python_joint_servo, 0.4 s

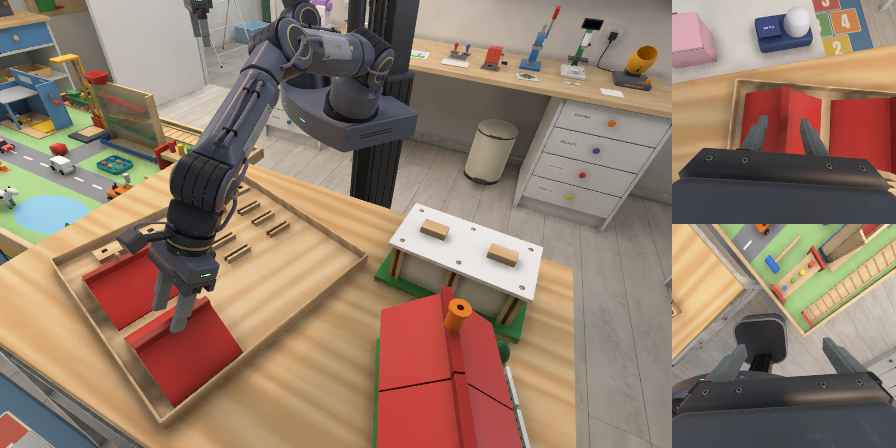R joints -9 6 -4 111 -21 67 14, 373 -243 1049, 0 0 -100, 0 -100 0, 110. L joints 21 68 -49 36 48 48 -36, 663 594 860, 44 14 -88, 31 -95 0, 46. Torso joints 527. Base. Camera 619 1011 1345, -40 -65 -65, -87 49 4
right.servo_j([-0.152, 0.098, -0.068, 1.932, -0.373, 1.168, 0.242])
right.gripper.move(0.110)
left.servo_j([0.369, 1.194, -0.863, 0.634, 0.836, 0.835, -0.626])
left.gripper.move(0.046)
torso.move(0.527)
base.move(0.000, 0.000, 0.000)

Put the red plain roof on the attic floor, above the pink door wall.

left.servo_j([0.380, 1.218, -0.853, 0.630, 0.839, 0.809, -0.622])
